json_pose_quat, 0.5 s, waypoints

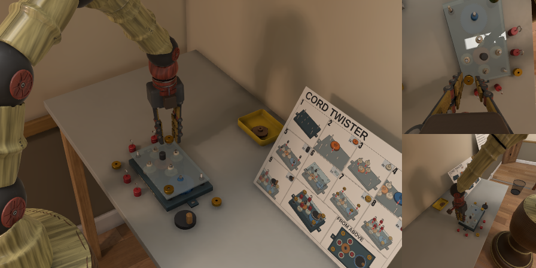R 536 319 69, 1 0 -100, -99 15 -1, 32. Base. Camera 42 -740 1034, 38 67 -64, 87 -50 -1
{"arm": {"position": [0.536, 0.319, 0.069], "rotation": [0.004, -0.650, 0.760, -0.002], "gripper": 0.032}, "base": [0.000, 0.000, 0.000]}

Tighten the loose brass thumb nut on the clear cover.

{"arm": {"rotation": [0.003, -0.948, 0.319, -0.004]}}
